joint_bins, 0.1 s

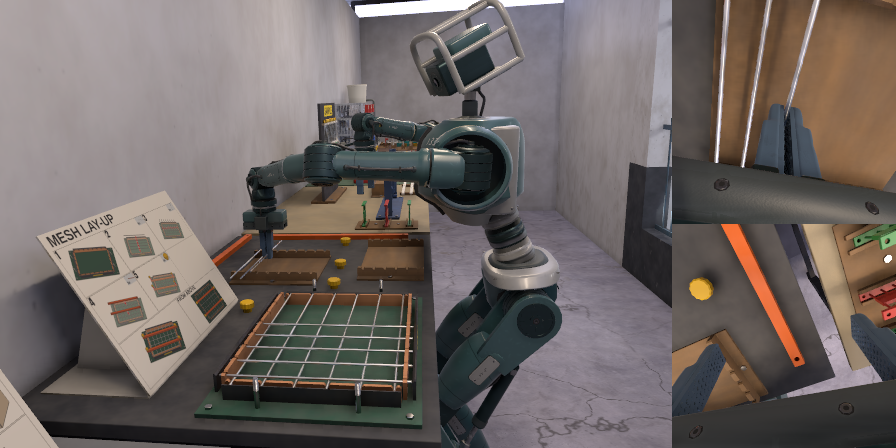R joints 109 82 -93 126 -78 102 -123, 329 -339 160, -1 -1 -100, -19 -98 1, 110. L joints 95 5 -107 57 103 -78 -41, 566 24 40, 0 0 -100, -100 1 0, 3. Torso joints 315. Base. Camera 146 1391 436, 16 -96 -22, -99 -15 -5

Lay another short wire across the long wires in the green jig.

128 128 128 128 128 128 128 255 136 135 126 139 132 126 137 0 128 128 128 128
